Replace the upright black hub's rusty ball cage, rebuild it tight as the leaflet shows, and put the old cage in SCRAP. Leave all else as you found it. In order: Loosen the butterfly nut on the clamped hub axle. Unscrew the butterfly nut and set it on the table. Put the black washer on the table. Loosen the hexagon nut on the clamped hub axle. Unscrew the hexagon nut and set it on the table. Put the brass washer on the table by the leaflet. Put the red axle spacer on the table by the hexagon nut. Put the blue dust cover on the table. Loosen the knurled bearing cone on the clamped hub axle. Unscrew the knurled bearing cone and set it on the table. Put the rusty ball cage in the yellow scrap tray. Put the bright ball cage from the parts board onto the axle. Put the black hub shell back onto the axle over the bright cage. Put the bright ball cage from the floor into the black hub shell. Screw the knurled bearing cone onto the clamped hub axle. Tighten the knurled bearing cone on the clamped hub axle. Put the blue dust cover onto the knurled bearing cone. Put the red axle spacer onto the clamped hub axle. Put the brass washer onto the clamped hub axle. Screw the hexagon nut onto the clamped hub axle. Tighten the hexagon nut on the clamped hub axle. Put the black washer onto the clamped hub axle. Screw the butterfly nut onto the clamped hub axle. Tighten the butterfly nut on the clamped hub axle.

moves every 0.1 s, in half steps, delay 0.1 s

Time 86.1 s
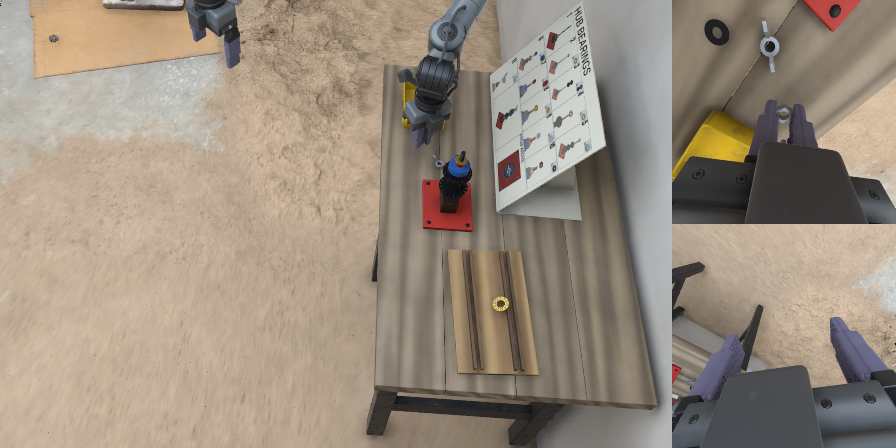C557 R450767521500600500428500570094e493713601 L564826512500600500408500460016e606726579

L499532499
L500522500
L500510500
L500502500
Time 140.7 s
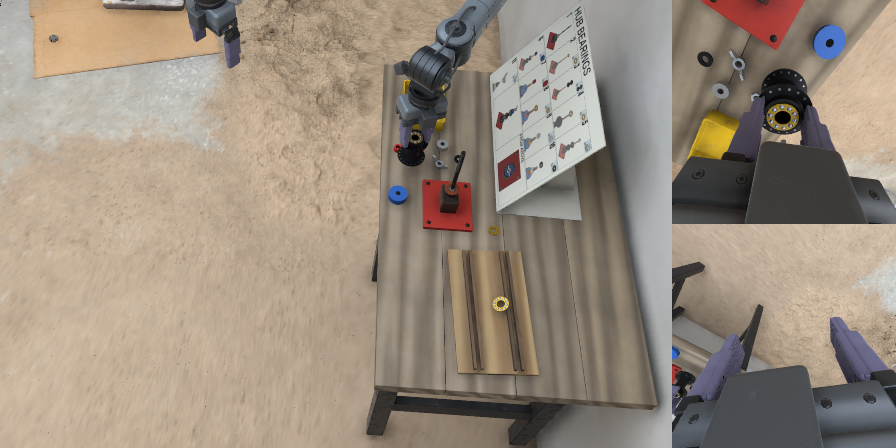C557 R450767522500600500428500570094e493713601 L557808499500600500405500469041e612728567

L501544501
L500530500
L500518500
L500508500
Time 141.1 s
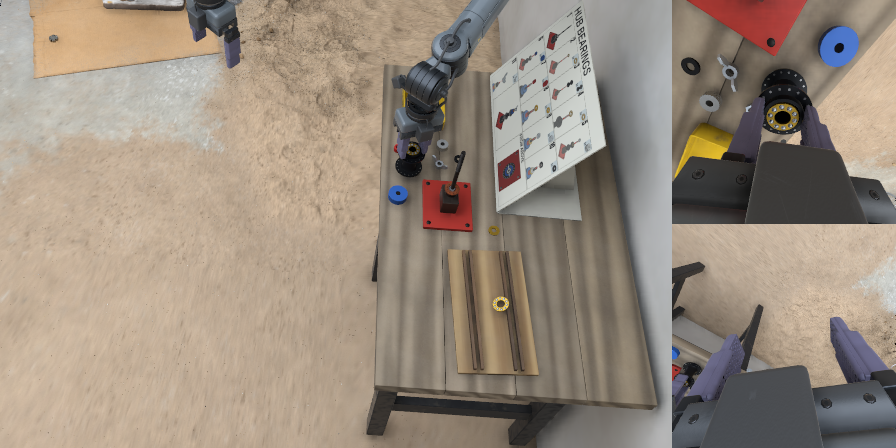C557 R450767522500600500428500570094e493713601 L557817499500600500405500469041e610728564

hold
hold
L500502500500500500514
hold
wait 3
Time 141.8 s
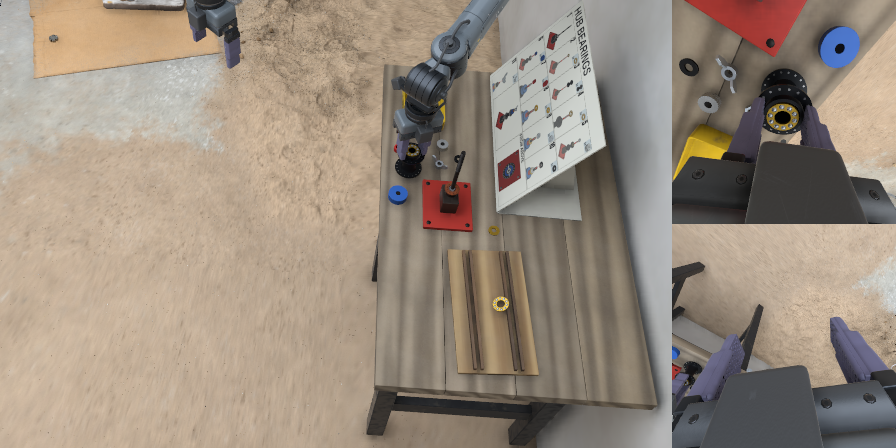C557 R450767521500600500428500570094e493713601 L557818499500600500405500469043e609728564

hold
L500492500
L501476499
L503464497504516502492
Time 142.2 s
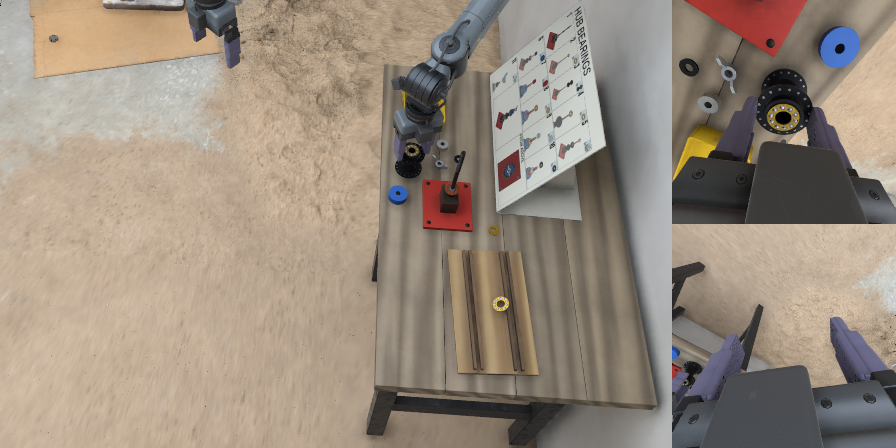C557 R450767521500600500428500570094e493713601 L557817499500600500405500469055e610728564

L506462495511546503500
L510466490517570501500
L515472486520582498500
L519478485521586496500
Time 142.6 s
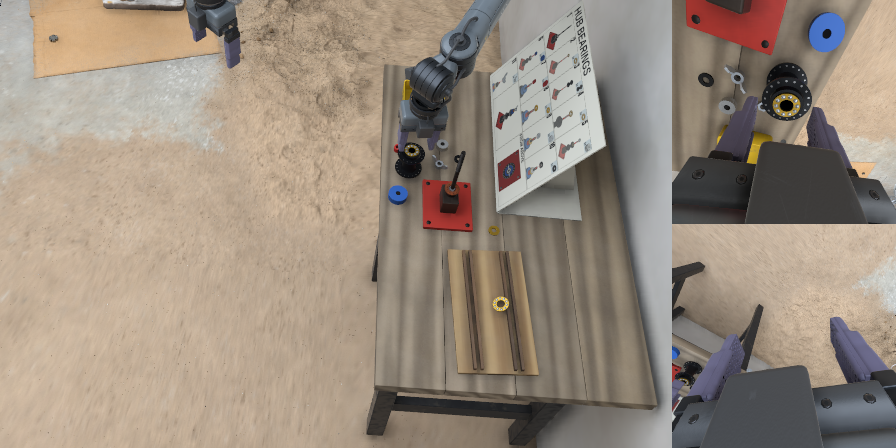C557 R450767522500600500428500570094e493713601 L558809498500600507400500499050e608729564

L522482482521586494500
L523486481519586488500
L525488477516586485500
L526490475515586483500
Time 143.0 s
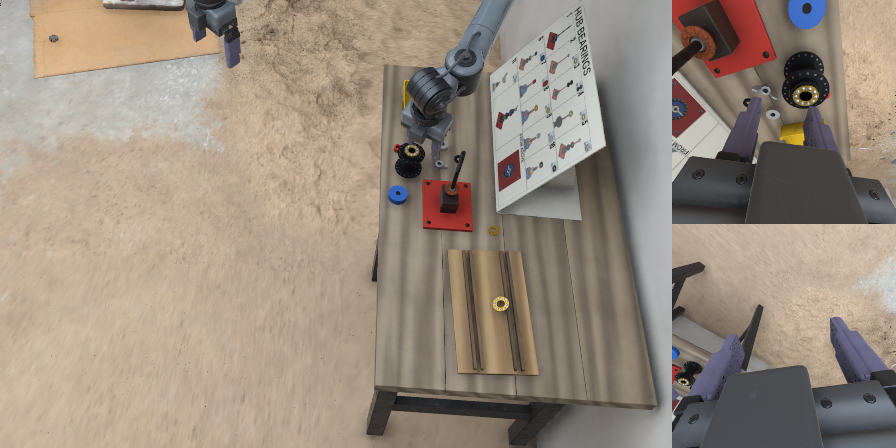C557 R450767521500600500428500570094e493713601 L563805494514597518421500561047e603729554

L525492474512584483500
L525494471509584480500
L525494468505584479500
L522496468502584479500
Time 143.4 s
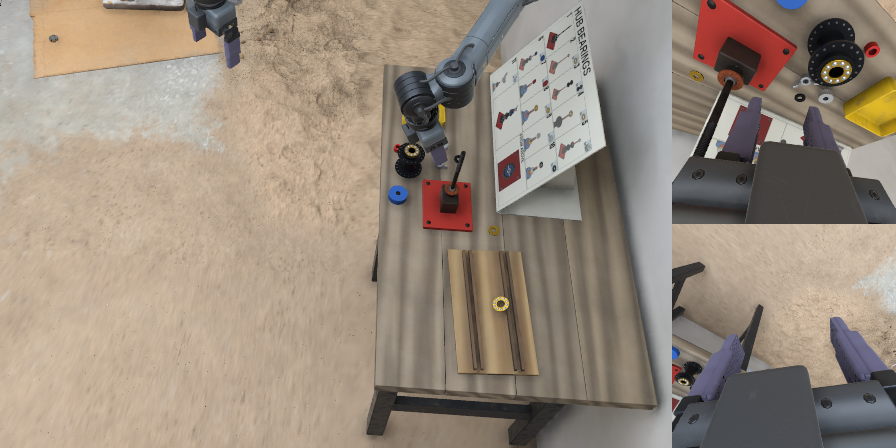C557 R450767521500600500428500570094e493713601 L569803487540591507482500598047e607726538

L521498467498582480500
L517504468495578483500e539472428
L512512472493576484500e538462418
L512520475493570484500e537454419
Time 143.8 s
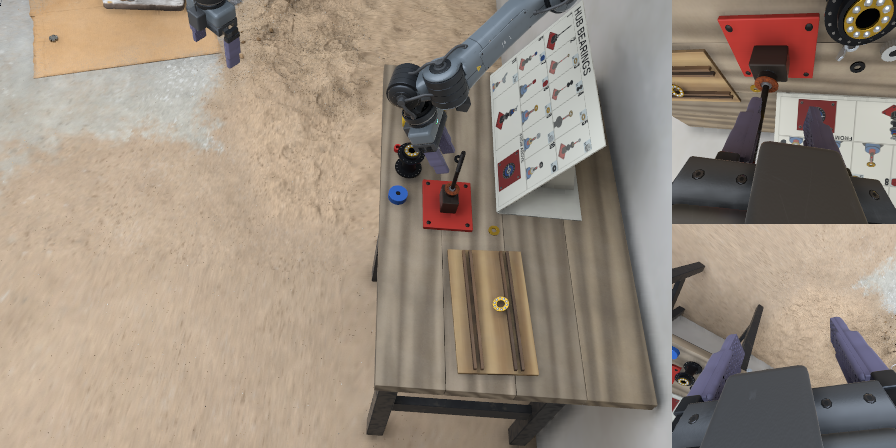C557 R450767522500600500428500570094e493713601 L573803481548585480537501593047e614722527

L515532478493556487500e525452424
L516538476495540494500
L518538478497522497500
L519532482
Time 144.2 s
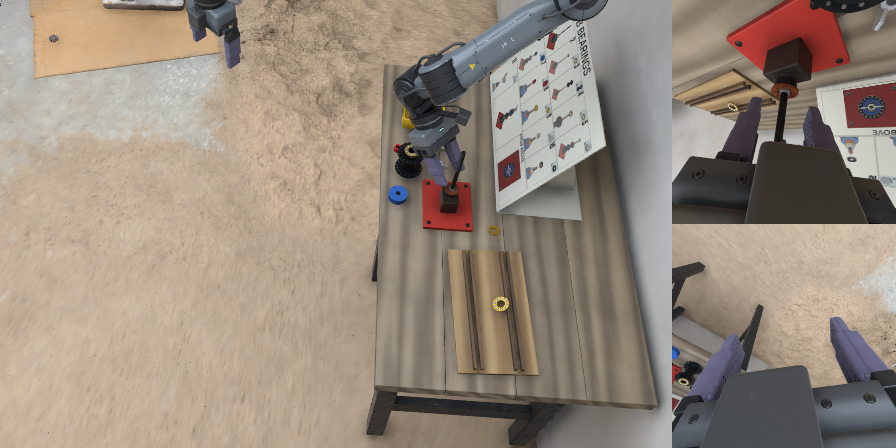C557 R450767521500600500428500570094e493713601 L576809475542579456572500569047e619712511

L512524489
L507514493501500501460
L503506497501500501460
L500502500500500500460
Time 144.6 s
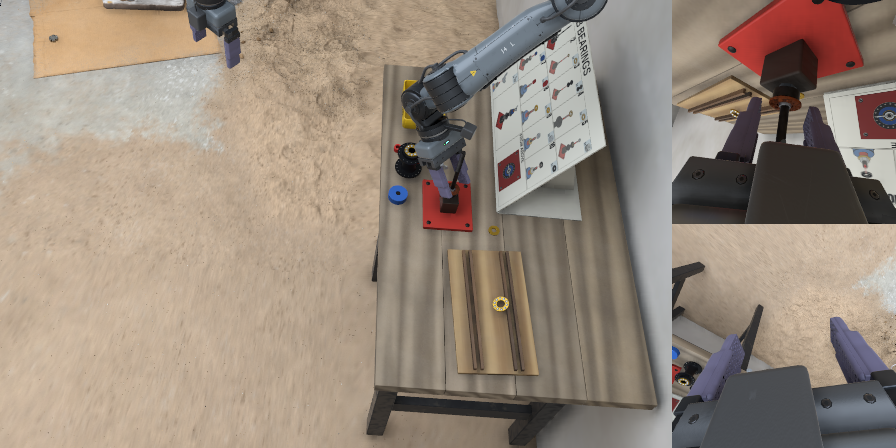C557 R450767521500600500428500570094e493713601 L579815472541579454574500567047e618710508

L497500500500500500460
L499500501500500500490
L499500501500500500490
L499500501500500500490
hold
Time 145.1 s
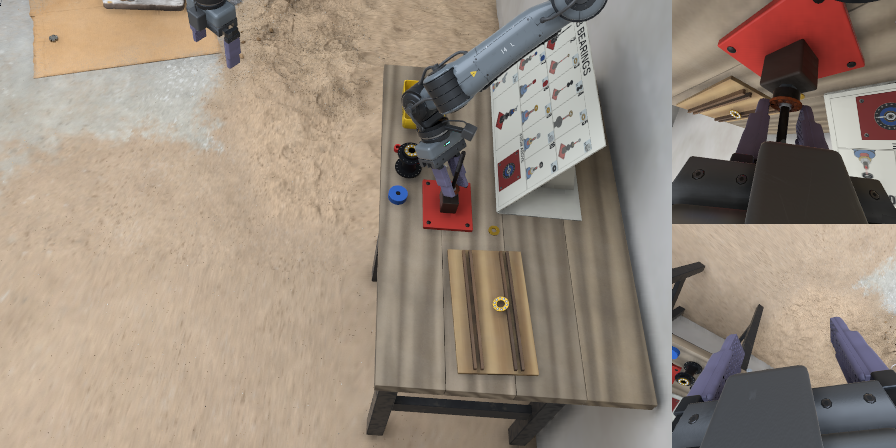C557 R450767521500600500428500570094e493713601 L579815472542579454574500567032e618710508

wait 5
Le512506510
Le521512519
Le521512522
Le518510519
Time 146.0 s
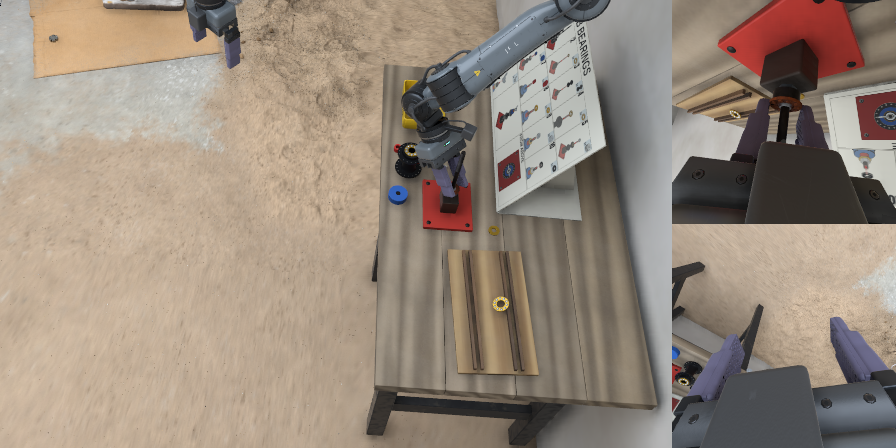C557 R450767521500600500428500570094e493713601 L579815472542579454574500567032e620712510

L499498501e518508519
L499480501
L500458503
L500428500
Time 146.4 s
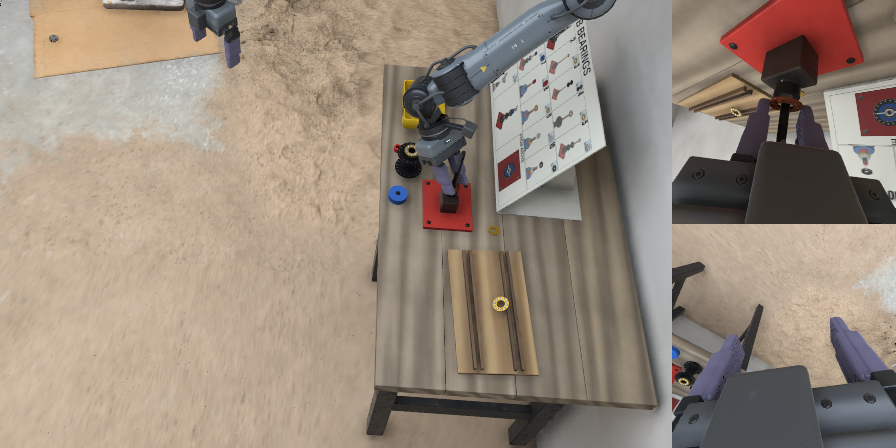C557 R450767522500600500428500570094e493713601 L579812472541579454574500567031e624713514

L503406500
L501394499
L501396499
L501414499
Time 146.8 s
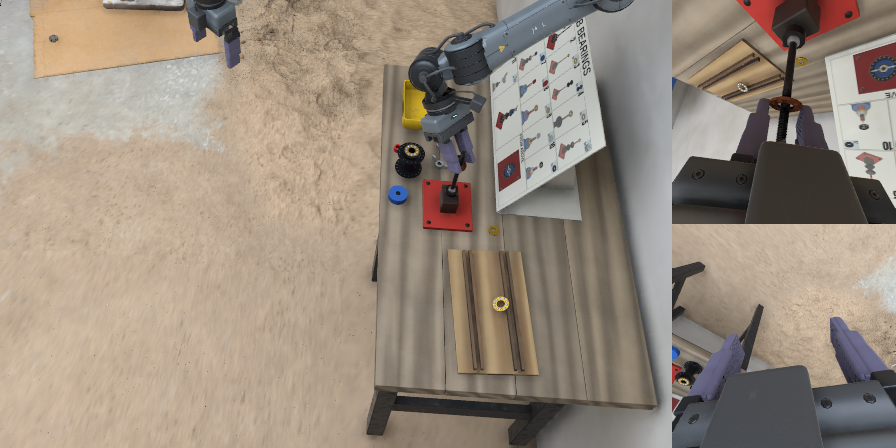C557 R450767521500600500428500570094e493713601 L579791472541579454575500567031e634713518

L501436504500498500500
L498462524504492504500
L496486548512484513500
L490502580525470526500
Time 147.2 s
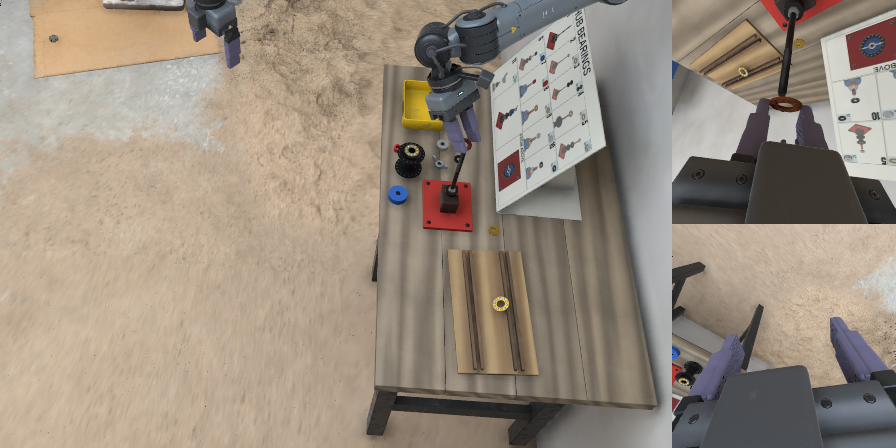C557 R450767521500600500428500570094e493713601 L579779477539583461570501571031e637718532

L487508603533456541500
L484514614532448549500
L484514614528448550500e442510686
L485518607521458543500e454488664
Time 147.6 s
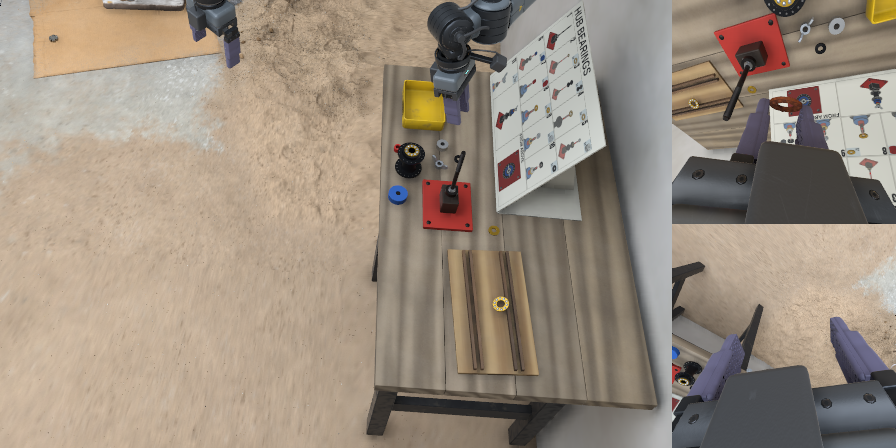C557 R450767522500600500428500570094e493713601 L576781497519598489544501590031e629725561

L487524603513468532500
L490530597505482517500
L490538594
L493550589
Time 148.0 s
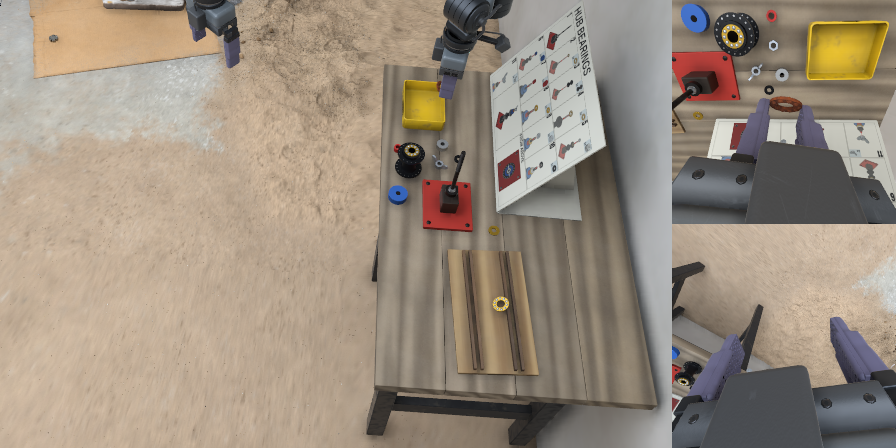C557 R450767522500600500428500570094e493713601 L573787520501600500525500597031e626721589

L493560580
L493572572501500501500
L495582562
L497588547e508504465
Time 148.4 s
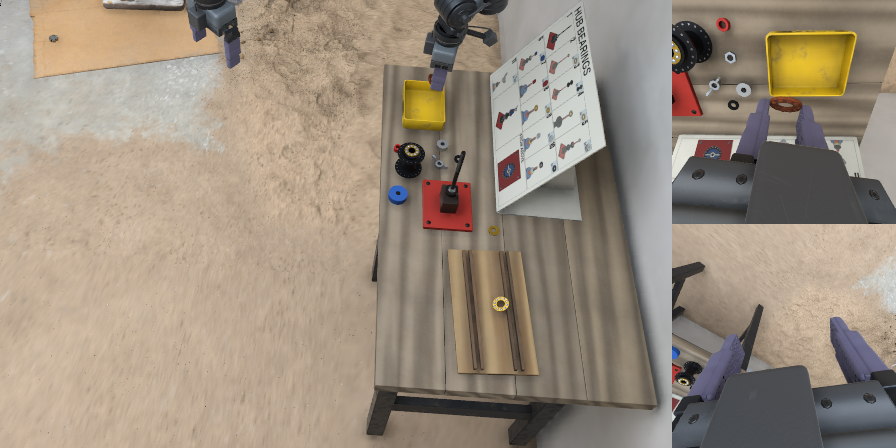C557 R450767521500600500428500570094e493713601 L572801537501600500526500597031e644716581

L499590534e488512476
L498584521
L500574508
L500560503
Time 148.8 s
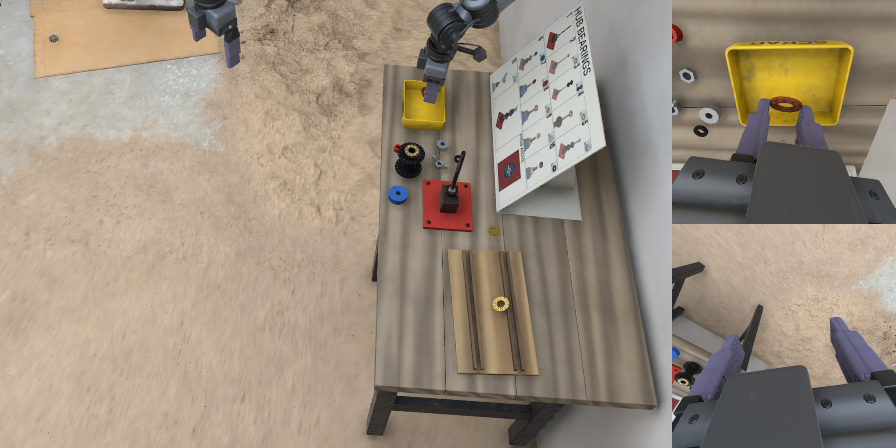C557 R450767522500600500428500570094e493713601 L571820543500600500526500597031e644718574

L500548503
L500534500
L500520500
L500508500
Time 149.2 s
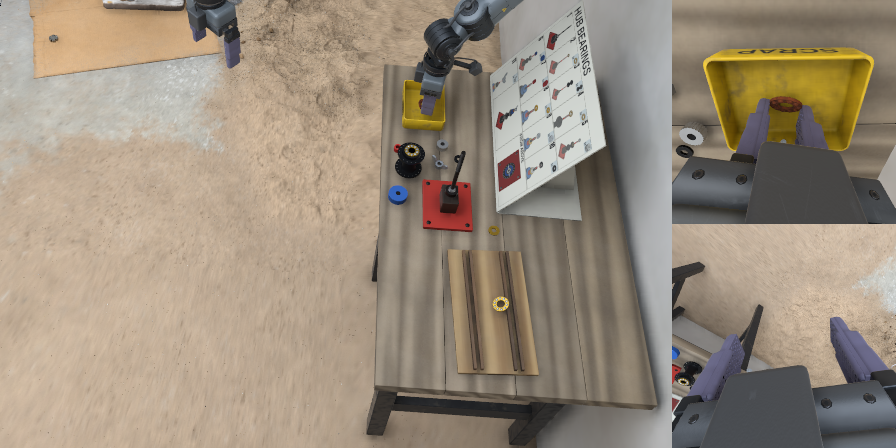C557 R450767521500600500428500570094e493713601 L571830543500600500526500597031e639721571

hold
hold
L501502501500500500512
hold
hold
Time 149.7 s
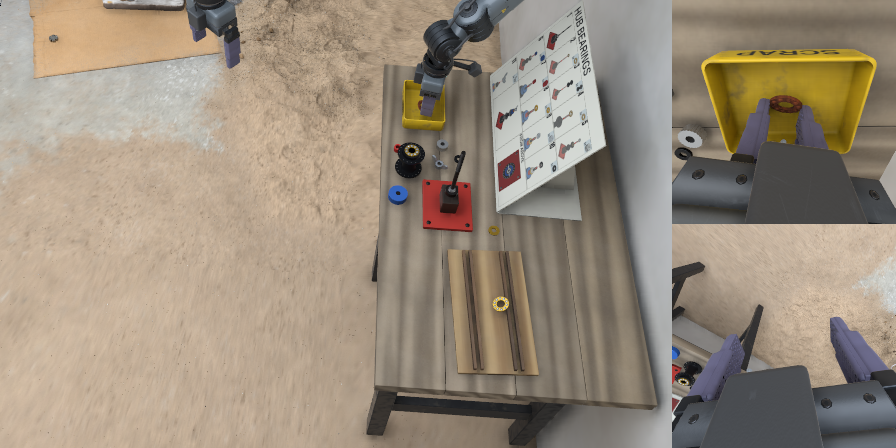C557 R450767521500600500428500570094e493713601 L571830543500600500526500597031e638721571

hold
hold
hold
L499490499
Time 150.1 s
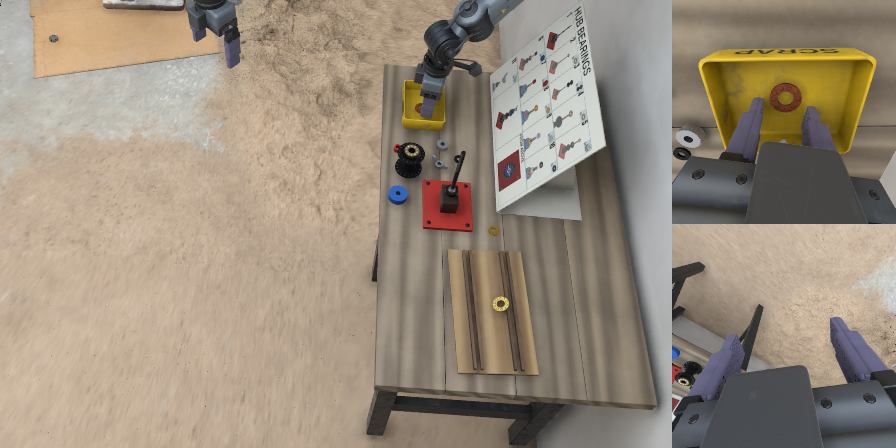C557 R450767521500600500428500570094e493713601 L571830544500600500526500597043e638721571

L499472499
L500448497501490499500
L503422494500472497500
L502408487499450496500
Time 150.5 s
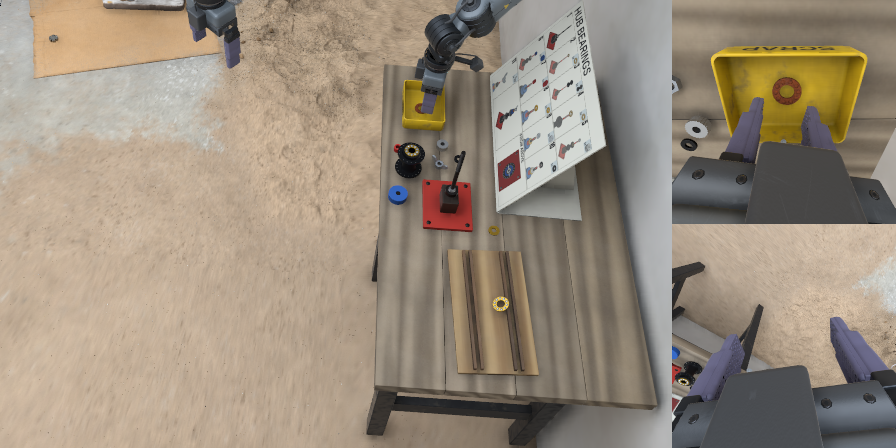C557 R450767521500600500428500570094e493713601 L571824543500600500523500597043e641720573

L506410478500426494500
L508418468502412493500
L510428461503408492500
L511436454504408493500
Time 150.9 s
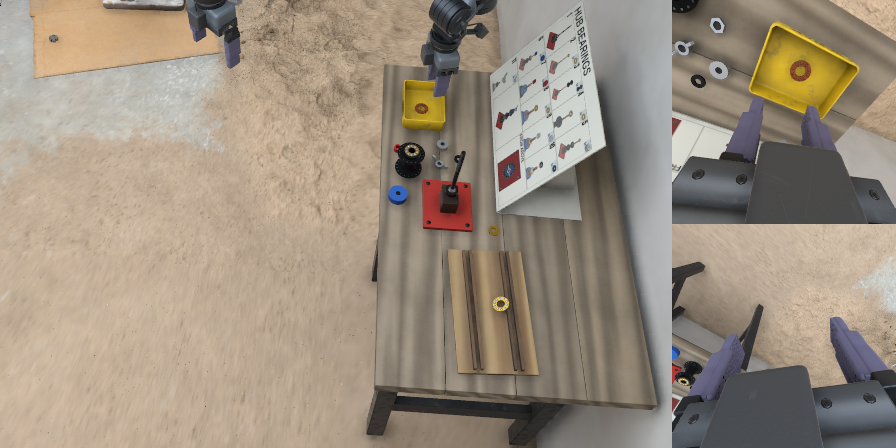C557 R450767522500600500428500570094e493713601 L572805539504600501473500596043e641717583

L510442449504408493500
L510450447506408495500
L510456441507408496500
L510460441507410496500
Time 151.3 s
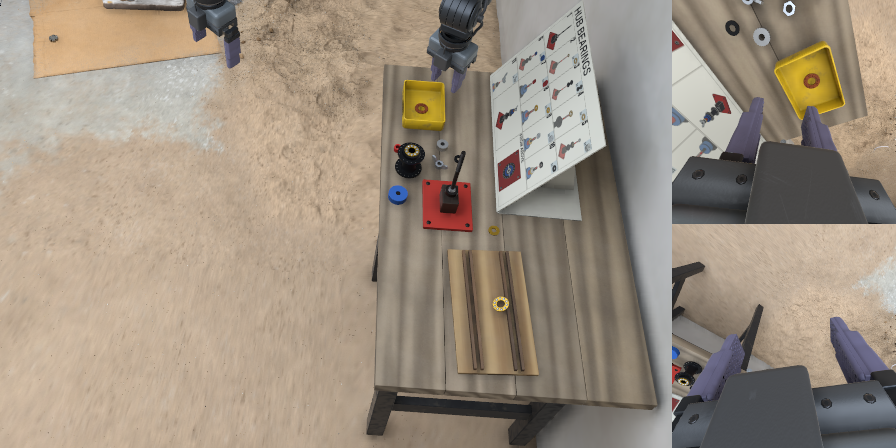C557 R450767521500600500428500570094e493713601 L575792528505600509417499556043e631719588

L510464438507410496500
L511468435507410499500
L509472434507410502500e457520460
L509474431507410502500e460518455
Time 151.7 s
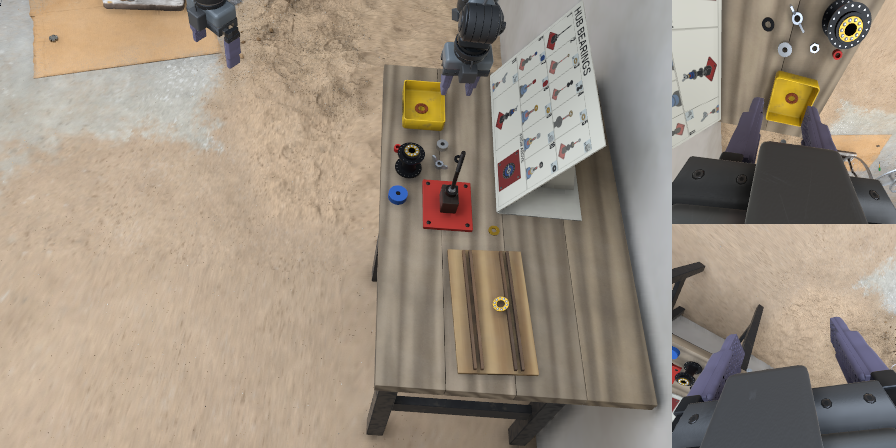C557 R450767521500600500428500570094e493713601 L577784514497599516401499489043e620724583

L511476427506410503500e462514453
L511478424506410503500e461512452
L513480420504410504500e461512449
L513480414503410506500
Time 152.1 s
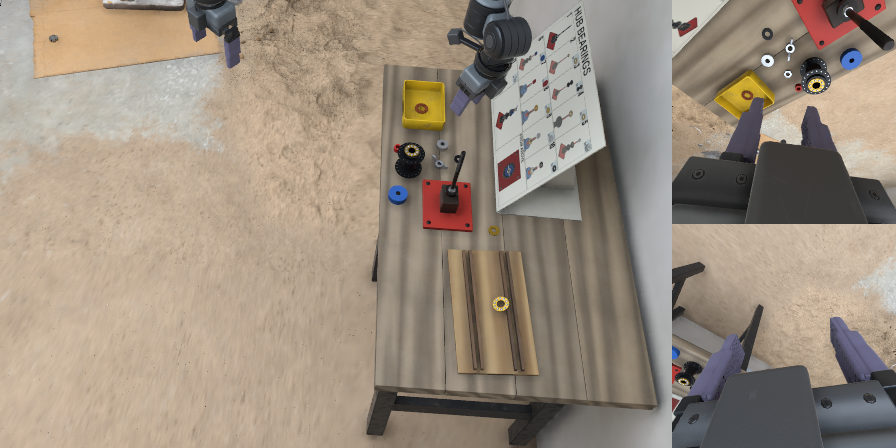C557 R450767521500600500428500570094e493713601 L580778498484598514431499428043e611727573

L514480407503410506500
L517482402501428504500
L520486399500458503500
L522488397499480501500
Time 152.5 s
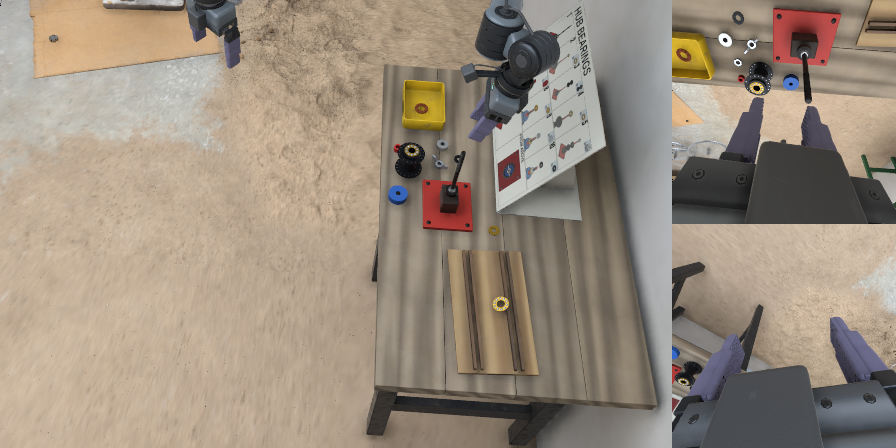C557 R450767521500600500428500570094e493713601 L583774479473596502488499401043e603729560

L522488397
L520490399
L522492397
L522494397
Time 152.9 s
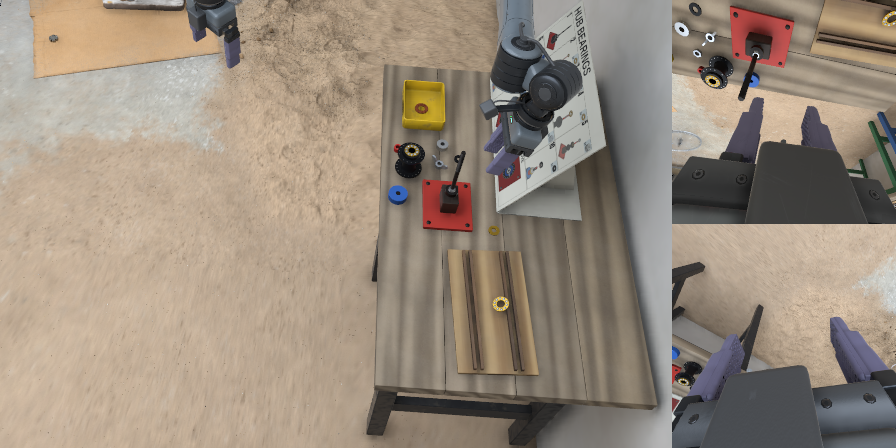C557 R450767521500600500428500570094e493713601 L588772456472596500497499400043e598726539

L522494400
L520496402
L520498402
L520500407
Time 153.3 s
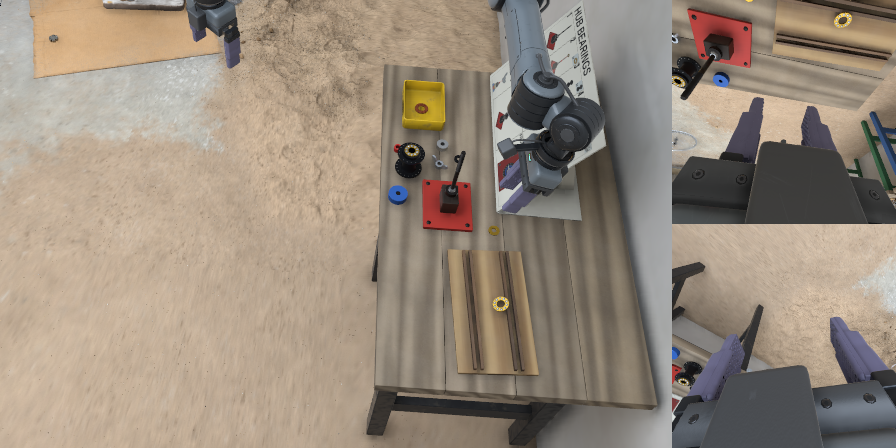C557 R450767521500600500428500570094e493713601 L592771434472596500496499400043e594717517

L520500419
L515502434
L513502447
L508504462
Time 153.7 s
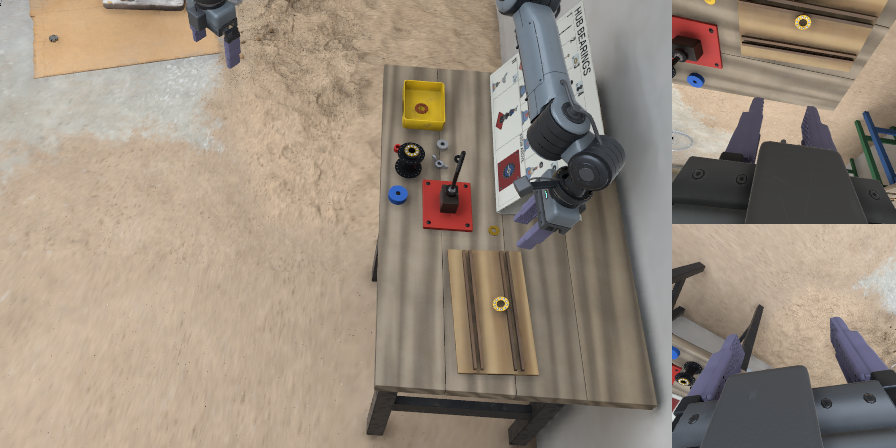C557 R450767521500600500428500570094e493713601 L596771416472596500496499400043e593703499

L505504476
L502504487
hold
hold
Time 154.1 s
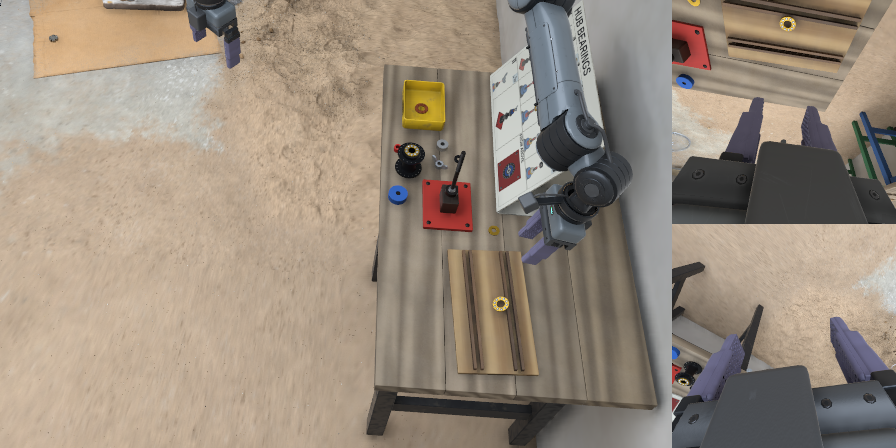C557 R450767521500600500428500570094e493713601 L597771410473596500496499400043e595696493

hold
hold
R500506500 L500506500
R500516500e500516500 L500516500e500512497
R500526500e500530500 L500526500e499528499
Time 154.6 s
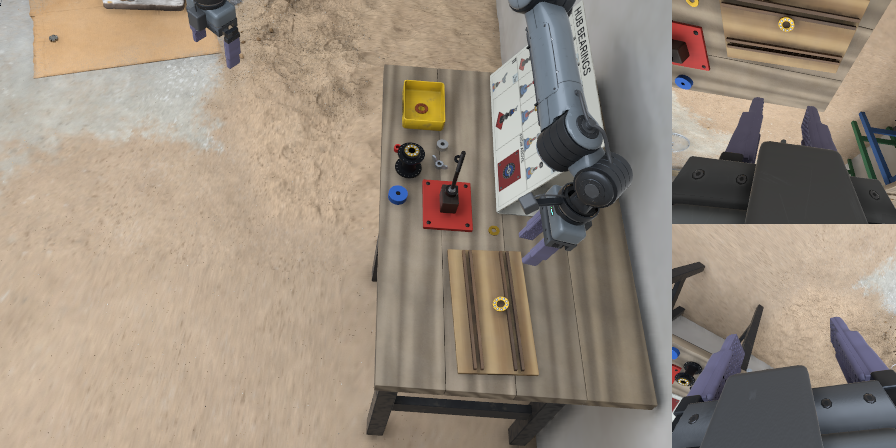C557 R450768521500600500428500570094e493713601 L597772410473596499496498400043e595696493

R501536501e500540500 L500536500e500540500
R500544500e500540500 L500544500e501540499
R500554500e500542500 L500552500e503538497
R500548500e500542500 L500548500e501540499
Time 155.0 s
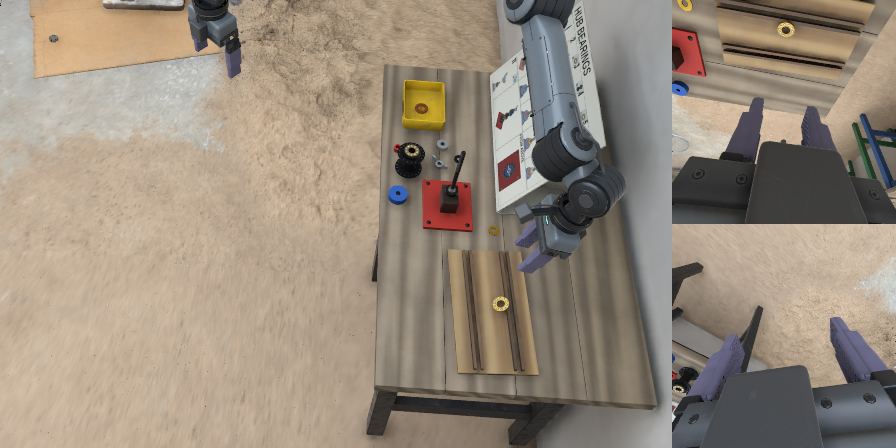C557 R450777521500600500428500570094e493723601 L598781410473596499496498400043e596706492

R500544500e500542500 L500544500e500542500
R500542500e500542500 L500542500e500542500
R500542500e500542500 L500542500e500542500
R500542500e500542500 L500542500e500542500
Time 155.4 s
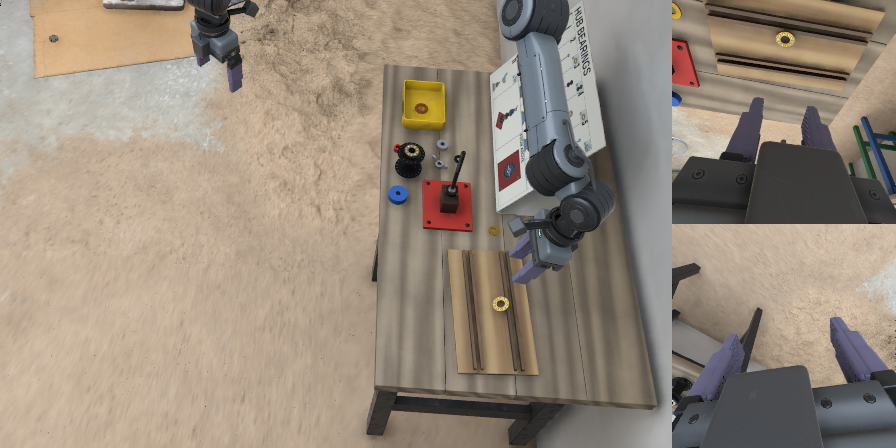C557 R450787521500600500428500570094e493732601 L597792410473596499496498400043e596715492

R500538500e500542500 L500538500e500542500
R500538500e500542500 L500540500e500542500
R500542500e500542500 L500542500e500542500
R500542500e500542500 L500542500e500542500
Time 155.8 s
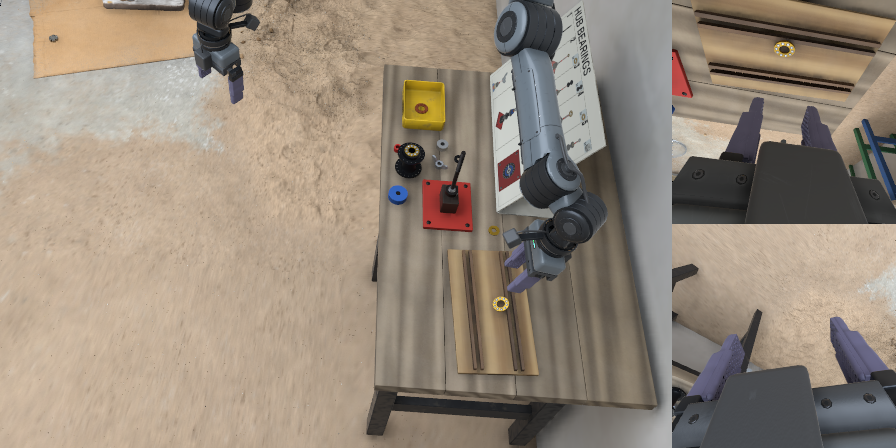C557 R450795521500600500428500570094e493739601 L597799410473596499496498400043e596722492

R500540500e500542500 L500540500e500542500
R500542500e500542500 L500542500e500542500
R500540500e500542500 L500540500e500542500
R500542500e500542500 L500540500e500542500
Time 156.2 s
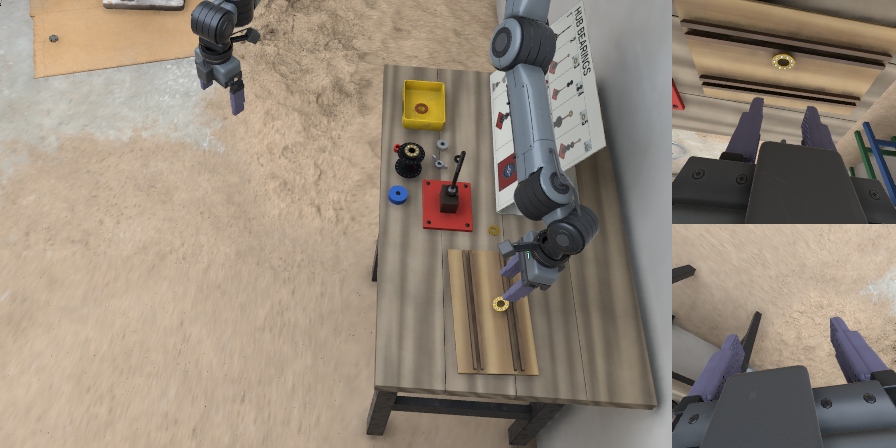C557 R450805521500600500428500570094e493751601 L597810410473596499496498400043e595733492

R500542500e500542500 L500540500e501542501
R500542500e500540500 L500542500e501542501
R500536500e500540500 L500538500e500540500
R500528500e500540500 L500528500e499542501
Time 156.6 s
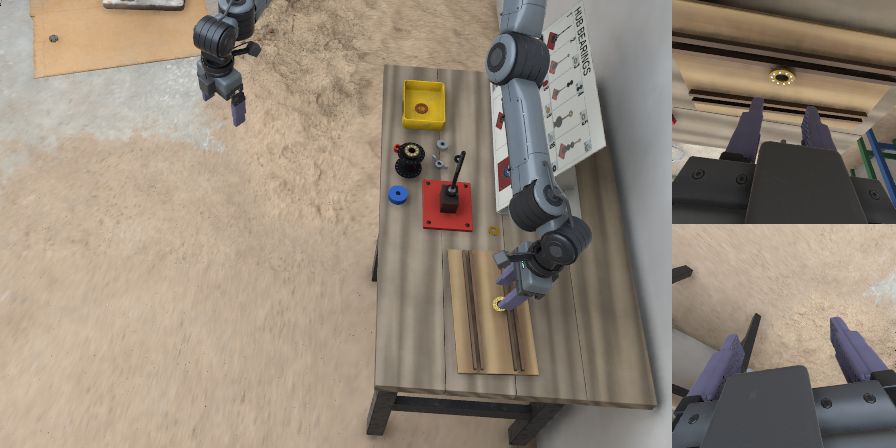C557 R450814521500600500428500570094e493760601 L598819410473596499496498400043e596742492

R500516500e500530500 L499516499e499532501
hold
hold
hold
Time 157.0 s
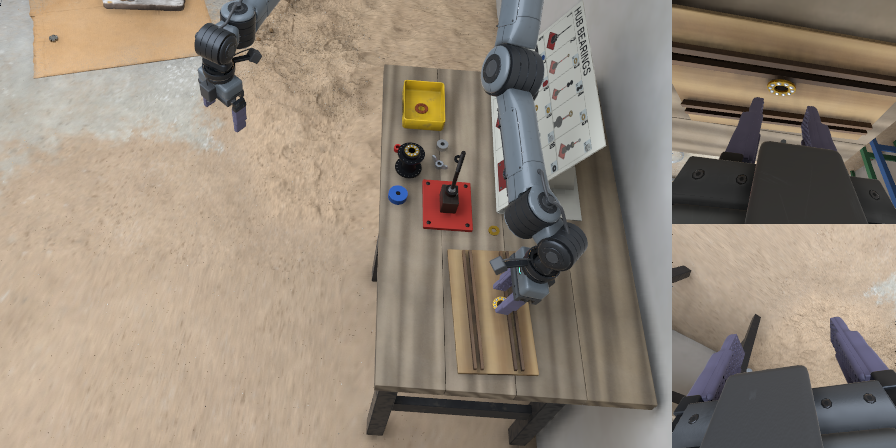C557 R450817522500600500428500570094e493764601 L597822410473596499496498400043e595747493

R500504500
hold
L500504500500498500500
L498512504497490503500
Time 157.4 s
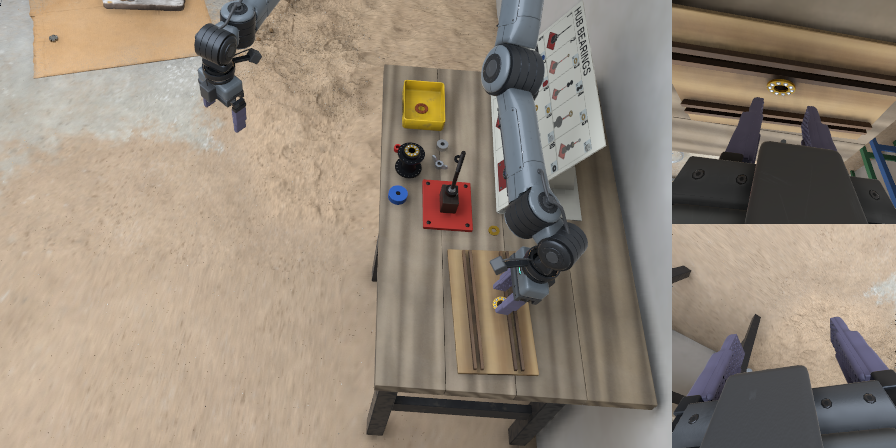C557 R450818522500600500428500570094e493763601 L597822410473596499496498400043e595746493

R500500500 L500520508493482504500
L500528508493484504500
L500530503496490501500
L500522497
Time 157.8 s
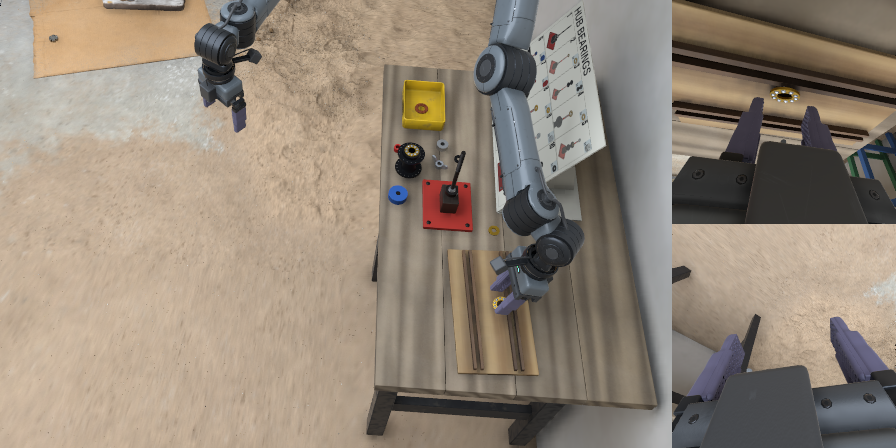C557 R450817522500600500428500570094e493763601 L597827411471595492507494400043e592750496

L501514499
hold
hold
L500500500500500500460
